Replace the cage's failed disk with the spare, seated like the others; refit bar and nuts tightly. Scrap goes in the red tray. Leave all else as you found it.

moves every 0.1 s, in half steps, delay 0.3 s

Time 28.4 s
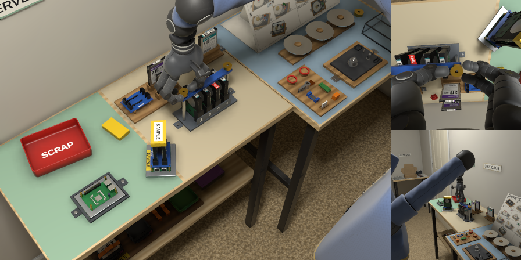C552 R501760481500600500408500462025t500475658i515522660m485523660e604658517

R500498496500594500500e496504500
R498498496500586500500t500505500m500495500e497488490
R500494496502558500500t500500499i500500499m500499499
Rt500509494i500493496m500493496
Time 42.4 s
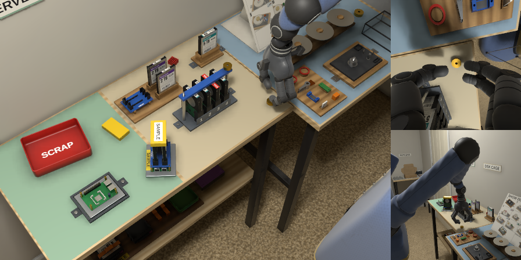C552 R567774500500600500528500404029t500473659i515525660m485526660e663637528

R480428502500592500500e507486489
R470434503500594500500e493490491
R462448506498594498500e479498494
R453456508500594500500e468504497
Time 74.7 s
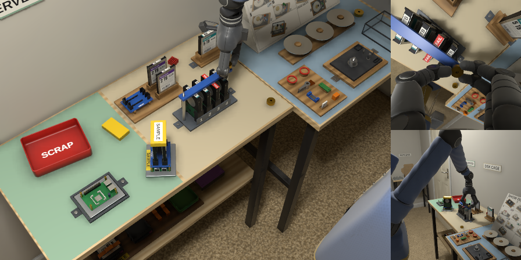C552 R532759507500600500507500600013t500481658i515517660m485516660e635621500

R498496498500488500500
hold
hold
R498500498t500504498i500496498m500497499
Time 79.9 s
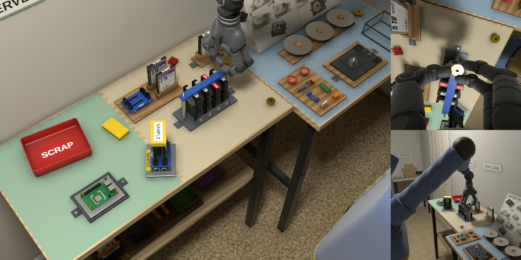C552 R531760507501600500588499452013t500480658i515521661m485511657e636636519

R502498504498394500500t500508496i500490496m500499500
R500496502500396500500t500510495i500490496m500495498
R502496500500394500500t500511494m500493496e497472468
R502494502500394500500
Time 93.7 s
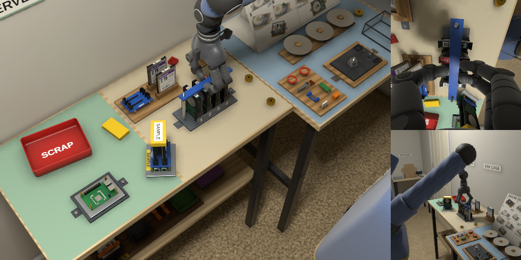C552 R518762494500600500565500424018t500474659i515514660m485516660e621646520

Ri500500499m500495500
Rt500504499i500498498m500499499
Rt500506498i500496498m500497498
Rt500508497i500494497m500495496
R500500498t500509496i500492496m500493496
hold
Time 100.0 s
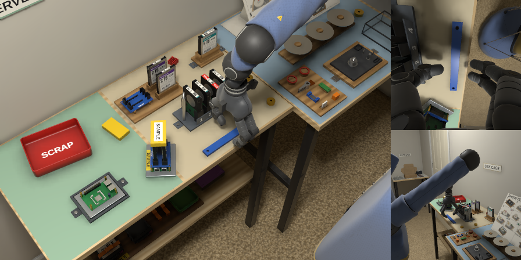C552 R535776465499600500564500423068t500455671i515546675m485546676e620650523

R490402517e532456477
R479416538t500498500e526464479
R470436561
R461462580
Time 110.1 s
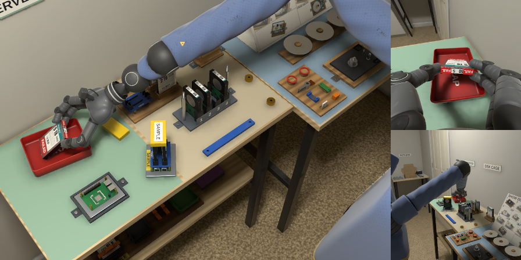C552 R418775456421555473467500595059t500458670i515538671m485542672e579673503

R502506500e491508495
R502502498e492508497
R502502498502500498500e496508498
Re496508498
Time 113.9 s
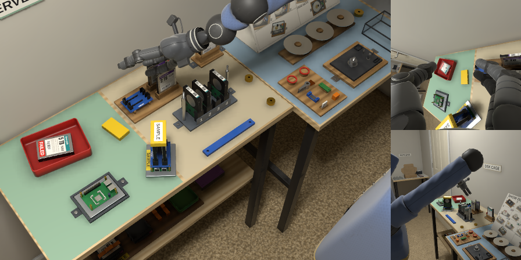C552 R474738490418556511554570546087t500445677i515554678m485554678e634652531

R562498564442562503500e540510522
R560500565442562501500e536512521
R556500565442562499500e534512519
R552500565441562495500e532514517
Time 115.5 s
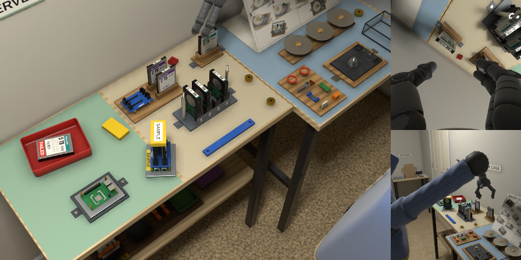C552 R517741543476596510468502405087t500445677i515554678m485554678e647652536

R500534518488552477500e418496460
R497526508495536484500e433506472
R498514500497518492500
hold
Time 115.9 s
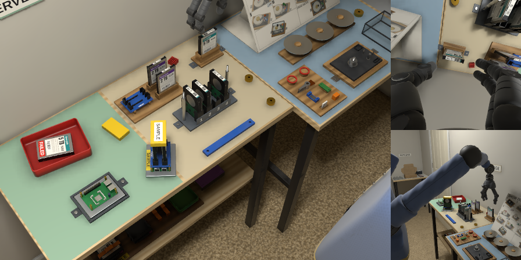C552 R519749549496600501429498429087t500445677i515554678m485554678e631647527

hold
hold
hold
hold
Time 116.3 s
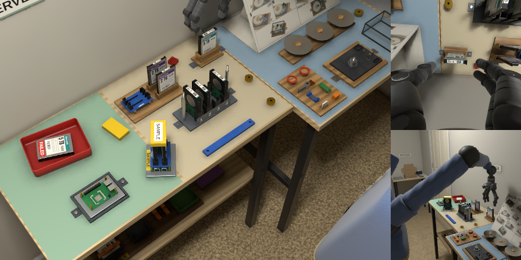C552 R519751550500600500424499435087t500445677i515554678m485554678e627648525

hold
R502522500
R504544502
R502554502
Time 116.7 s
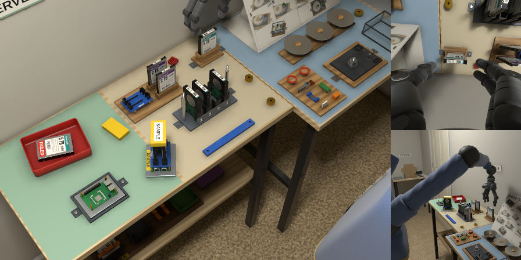C552 R519751550500600500424500435087t500445677i515554678m485554678e627648525

R500548500
R500540496
R500534496
R500518496
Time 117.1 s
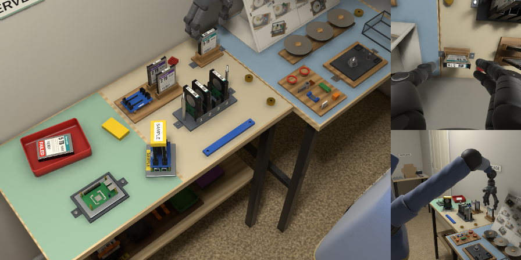C552 R519761551500600500424500435087t500445677i515554678m485554678e627654529

hold
hold
hold
R500498498
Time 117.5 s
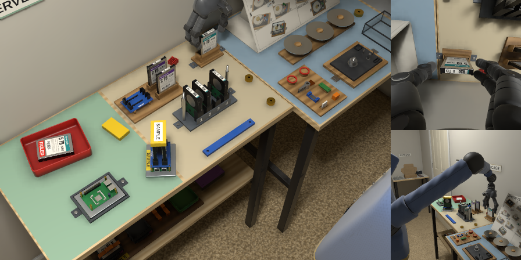C552 R519766550500600500424500435087t500445677i515554678m485554678e627657531

Re492500497
hold
hold
Rt500505500i500495500m500495500
hold
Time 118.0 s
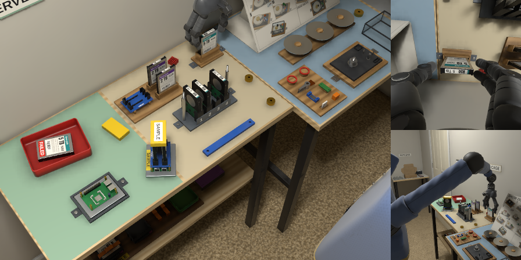C552 R519766551500600500424500435087t500445677i515554678m485554678e627656530

Ri500495500m500495500
Rt500505499i500495499m500495499
Rt500505497i500495497m500495497
Rt500505495i500494494m500495495
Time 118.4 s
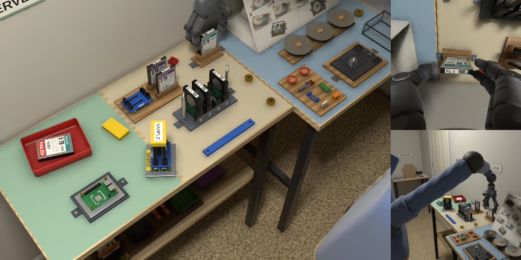C552 R519766550500600500424500435079t500449677i515550678m485550678e627656530

Rt500505493i500495493m500495493
Rt500505493i500496493m500495493
Rt500504495i500501500m500500501
Rt500503502i500499502m500499502
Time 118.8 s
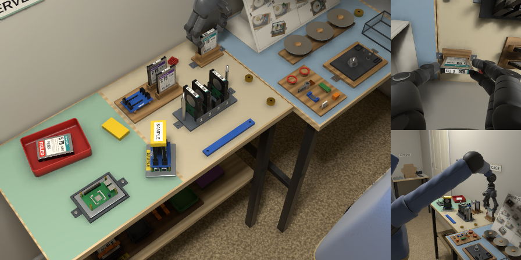C552 R519766550500600500424500435066t500455673i515543673m485544674e627656530

Rt500504503i500496502m500496502
Rt500505502i500493500m500493500
Rt500506500i500495500
Rt500506498i500495498m500494498
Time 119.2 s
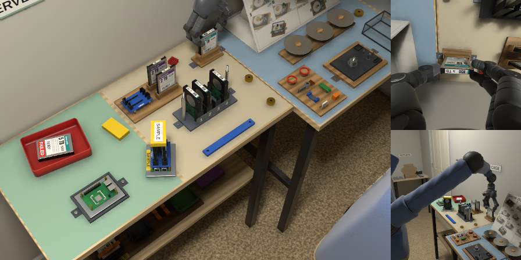C552 R519766550500600500424500435063t500457670i515542672m485543673e627656530

hold
hold
Ri500498499m500493498
R500494498
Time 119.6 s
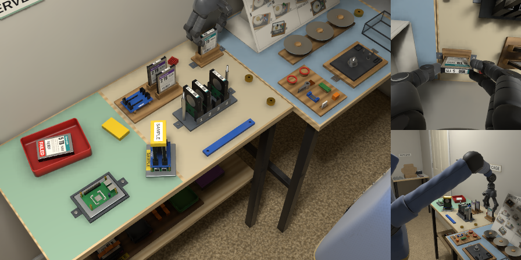C552 R519766550500600500424500435059t500458670i515539671m485542672e627656530

R500476498
R500456496
R500442496
R500438496
R500432496
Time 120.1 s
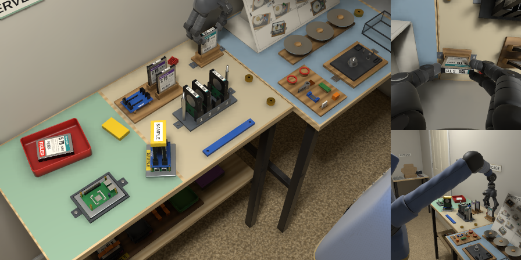C552 R519762551499600500424499435059t500458670i515538670m485542672e627654529

R500424496e489460465
R499410492500496498500e486438441
R498394484500488498500e488432433
R500404456502466500500e496438438
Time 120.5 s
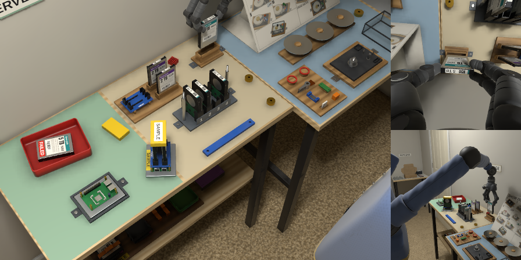C552 R519748550500600500424499435059t500458670i515538670m485542672e628647524

R501424430502442500500e507442443
R501456403500420498500e510454455
R500480392500410498500e511466469
R499496388500406498500e511470471
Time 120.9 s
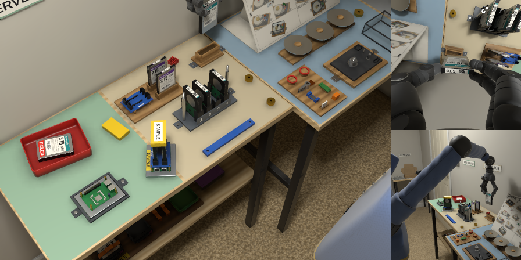C552 R519730542500600500442500418059t500458670i515538670m485542672e629632511

R499496388498406500500e511466463
R501496387498406500500
R502502389498408500500
R501526403500420498500
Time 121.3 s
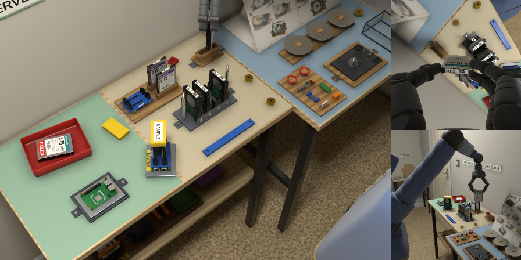C552 R519728519500600501507501400059t500458670i515538670m485542672e632624503

R499554426500438498500
R498566458498466500500
R499562486496488500500e489526529
R502554500e489526527
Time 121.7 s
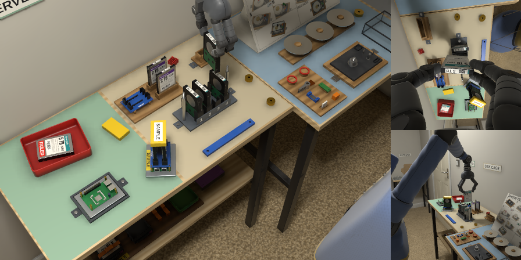C552 R520733499501600501560501420059t500458670i515538670m485542672e631619496

R500548498e488524523
R500542496
R500536496
R500520498
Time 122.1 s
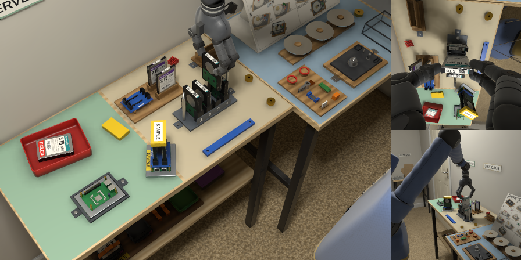C552 R520746498501600500565499424059t500458670i515538670m485542672e629624501

R500506498
hold
hold
hold
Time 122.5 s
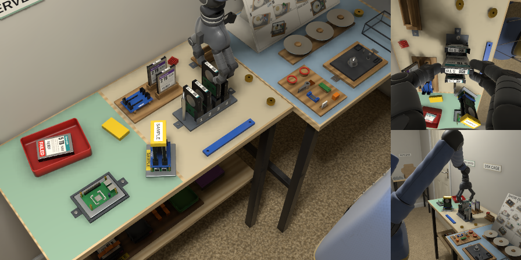C552 R520751498500600499565499424059t500458670i515538670m485542672e627627504

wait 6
R498496496
hold
hold
hold
R500498498
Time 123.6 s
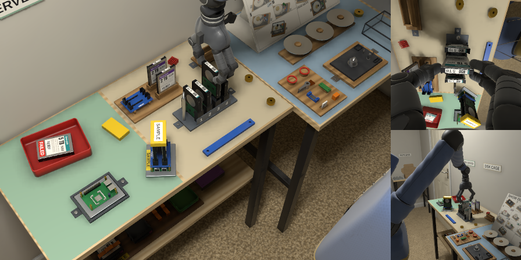C552 R520751498500600499565499424059t500458670i515538670m485542672e627627504

R498502496
R496504496
R496504496
R498502498502498502500
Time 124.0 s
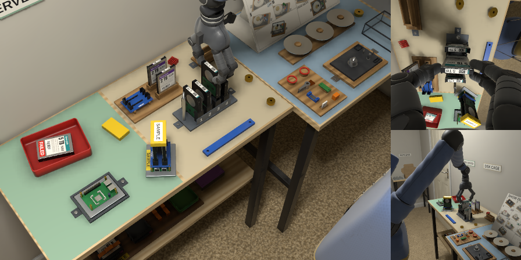C552 R520752498500600499565499424059t500458670i515538670m485542672e627627504

R498502498
R500502496500500500500
R500502496
R500502498
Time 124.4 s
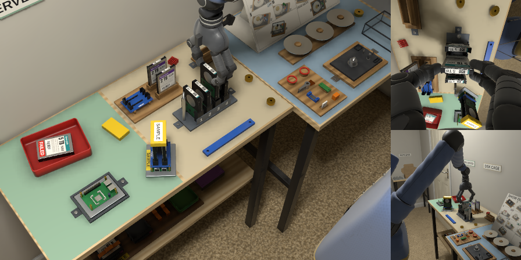C552 R519753498500600500565500424059t500458670i515538670m485542672e626628504

R500502498
R500504496
R500504496
R500504498
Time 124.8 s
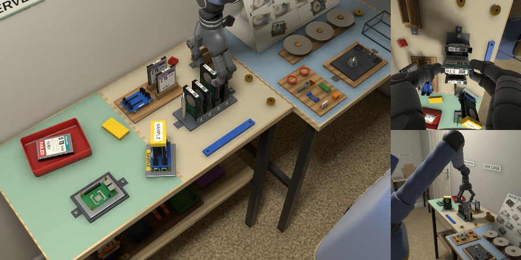C552 R519754498500600500565500424059t500458670i515538670m485542672e626628505

R500506498
R500508496
R500510496
R500510496
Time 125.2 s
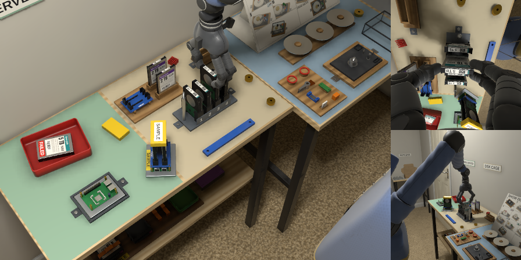C552 R519756498500600500565500424059t500458670i515538670m485542672e625629505

R500508498
R500508498
R502508496
R502508496
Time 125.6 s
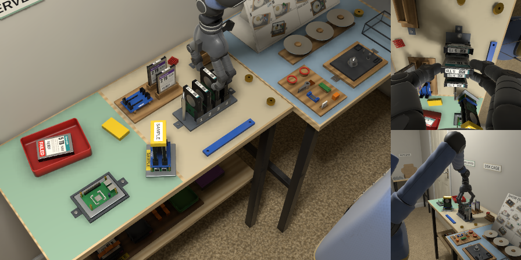C552 R519758498500600500565500424059t500458670i515538670m485542672e625630506

R500508496i500500501m500492498
R500508498
R500508498
R500508496
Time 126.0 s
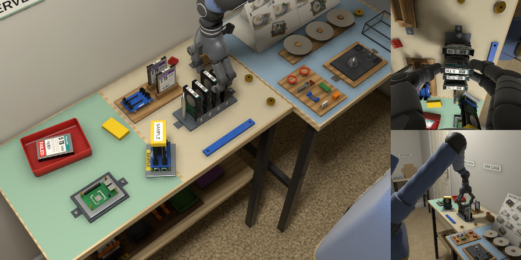C552 R519761497500600500565500424059t500458670i515538670m485542672e624632507

R500510496
R500510496t500506498i500497498m500494498
R498510498
R498508498e492504501
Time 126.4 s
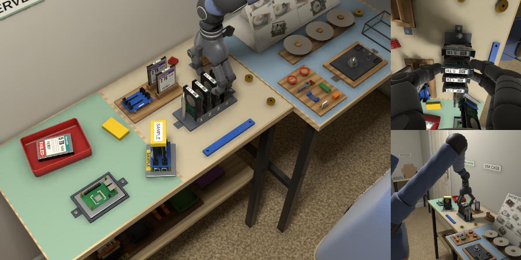C552 R519763497500600500565500424059t500458670i515538671m485542672e623633508

R500508496
R500506496
R500496498
hold
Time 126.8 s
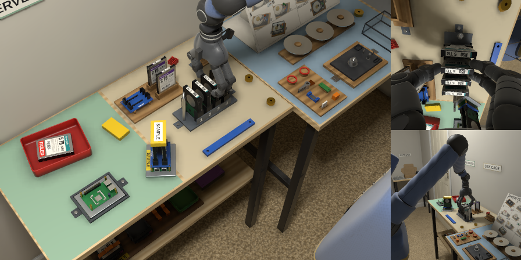C552 R519766498500600500565500424059t500459670i515538670m485542671e622633508

R500496496
hold
hold
hold
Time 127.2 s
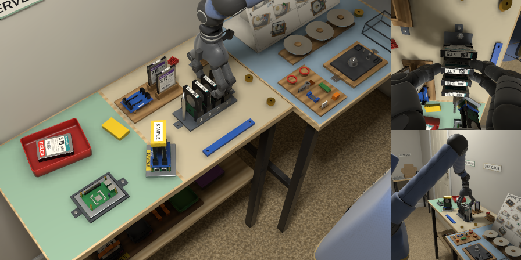C552 R519766498500600500565500424059t500459670i515538670m485542671e623633509

hold
R498498496t500504500i500499501m500496501
Rt500498504i500505505m500501504
Rt500492506i500510507m500506506
Rt500490505i500510506m500508505
Rt500492503i500510504m500506503
Rt500497501i500504502
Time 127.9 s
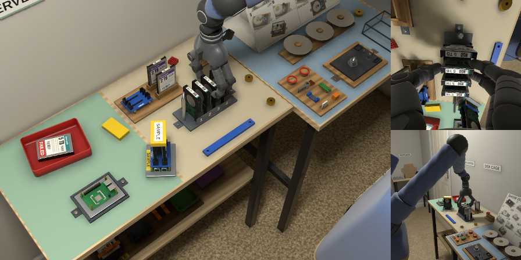C552 R519766497500600500565500424066t500455673i515543674m485545675e623633508

hold
Ri500499500
hold
Rm500499500
hold
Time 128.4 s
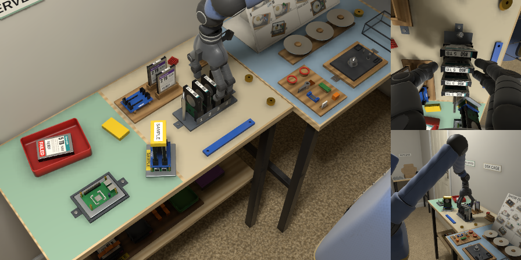C552 R519766497500600500565500424080t500448676i515551678m485551678e622634509

hold
R500472498
R502446496t500504500i500496500m500496500
R503422490t500510491i500488488m500488488
R508416477t500512487i500488487m500488487e523462470
R520426454t500512484i500488485m500488485e529460469
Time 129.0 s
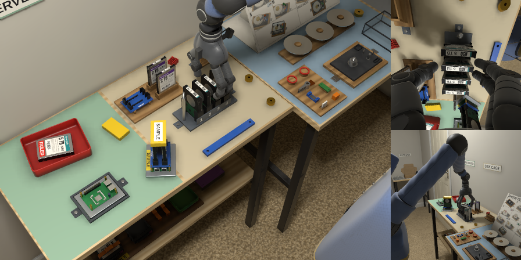C552 R519761497500600500565500424078t500449676i515550678m485550678e624631507

R533448427t500510490i500489492m500489492e530468477
R540472412i500491496m500491496e525480488
R542492408t500504499i500498499m500498499e518488494
R540518410t500503500i500497499m500498499e506500503
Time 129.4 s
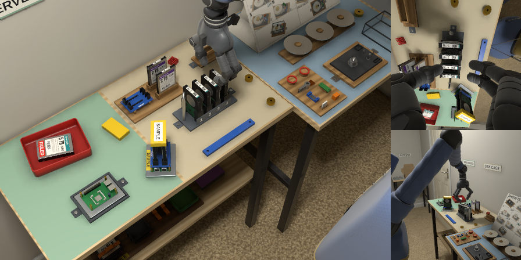C552 R523746489500600500565500424045t500465660i515533662m485532661e631623501

R536540416t500503500i500498499e493510511
R527566441t500499503i500493498m500493498e476526522
R515586462t500502500i500499500m500499500e463540530
R506596483e457548532
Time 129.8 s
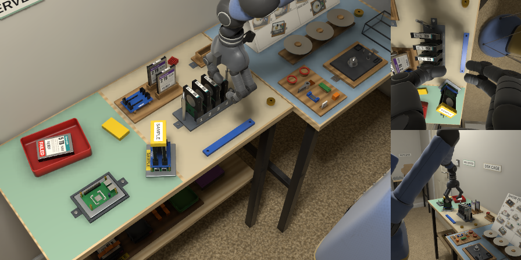C552 R532749470500600501565501424035t500470658i515528660m485528660e633621501

R501590494e459546530
R502570496
R500548496
R500524498
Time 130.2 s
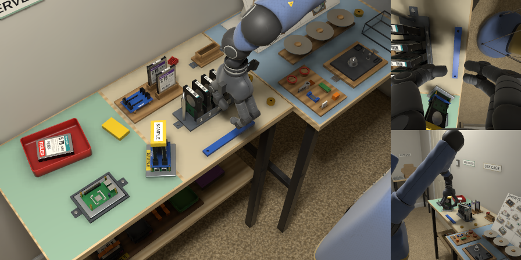C552 R534768466500600500565500424032t500472659i515526660m485527660e625630506

hold
hold
hold
hold
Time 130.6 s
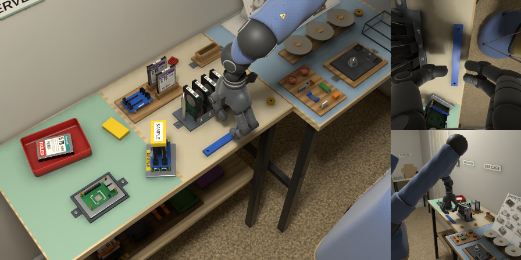C552 R534775466500600500565500424032t500472659i515526660m485527660e622633508

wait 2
R504522496
R505544493
R503554492e473530511
R501546494e476524506
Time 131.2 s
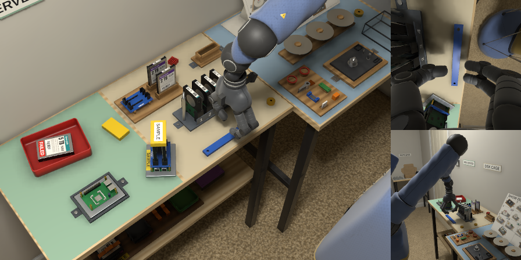C552 R534776466500600500565500424032t500472659i515526660m485527660e621634509

R502536496
R502526498
R502514498
hold
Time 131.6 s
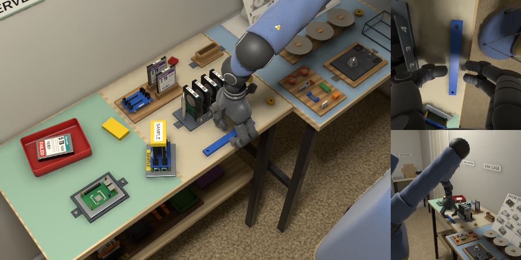C552 R535787465500600500565500424032t500472659i515526660m485527660e616639510

hold
Rt500503500i500496500m500496500
Rt500504500i500495500m500495500
Rt500504500i500495500m500495500
Rt500503500i500495500m500495500
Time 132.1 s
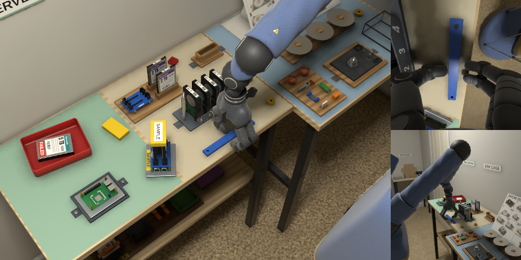C552 R535789465500600500565500424032t500472659i515526660m485527660e615641511

Rt500503500i500495500m500495500
Rt500503500i500495500m500495500
Rt500504500i500495500m500495500
Rt500504500i500495500m500495500
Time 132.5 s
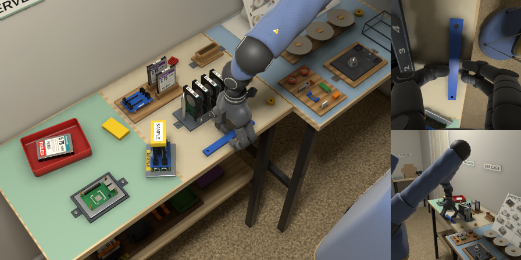C552 R535789465500600500565500424021t500476659i515520660m485521660e615641511

Rt500504500i500495500m500495500
Rt500501498i500499499m500499499
Rt500504497i500497498m500497498
Rt500507495i500495496m500495496
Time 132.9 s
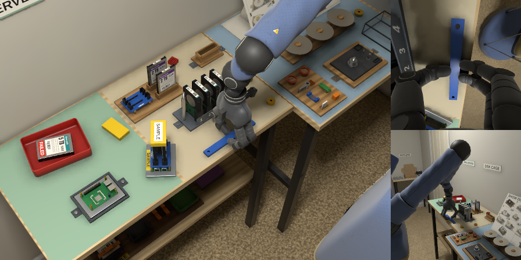C552 R535789465500600500565500424014t500479660i515516661m485516661e615641511

Rt500508496i500494497m500495497
Rt500509496i500493497m500494497
hold
hold
R498476498m500493497
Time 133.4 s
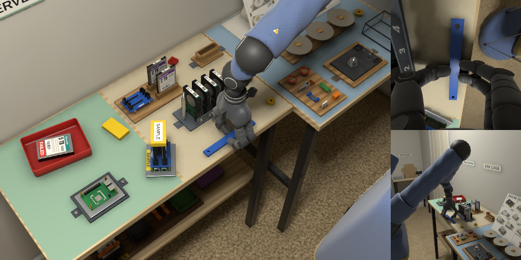C552 R535789465500600500565500424014t500479659i515516661m485516660e615641511

R498452498
R500428498e533462485
R502412496e540454480
R500400496e544452478
R498400498e544456478
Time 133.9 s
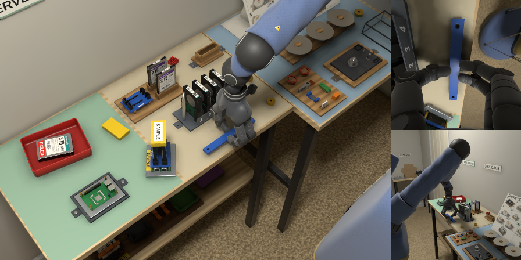C552 R535782465500600500565500424014t500479660i515515661m485516660e620636509

R493400507e542458476
R488406517e536464477
R472428543e518478482
R458454564e499492490
